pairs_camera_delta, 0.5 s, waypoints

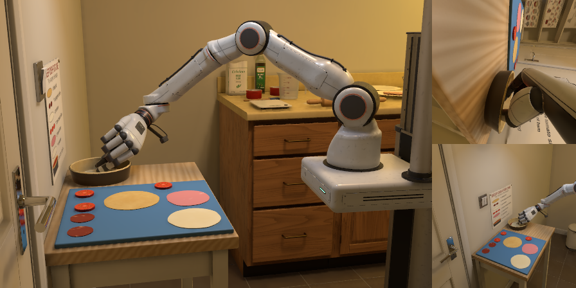R -354 67 1535, -79 61 -8, 27 23 -93, 9, tips 21 45 176, 22 88 178, 9 61 103, -14 57 93, -30 56 83. Base. Camera 451, -1 -97 -23

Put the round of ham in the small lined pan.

position x=+5 y=-42 z=-14 rotation rx=-0.1 ry=-0.5 rz=-0.1 grip=+22 thumb thumb_x=+0 thumb_y=-14 thumb_z=+0 index index_x=-1 index_y=+14 index_z=+0 middle middle_x=+0 middle_y=+1 middle_z=+2 ring ring_x=+0 ring_y=+0 ring_z=+2 little little_x=+0 little_y=+0 little_z=+2 | base forward=+0 left=+0 turn_left=+0.0
